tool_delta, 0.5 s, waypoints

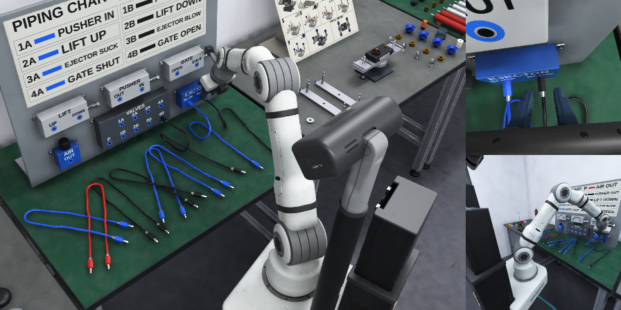R -38 1117 1461, -30 87 38, 78 -1 62, 28. Base. Camera 1222, 3 69 72, 100 -4 0

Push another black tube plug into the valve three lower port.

R450508442466500561500 B501500500
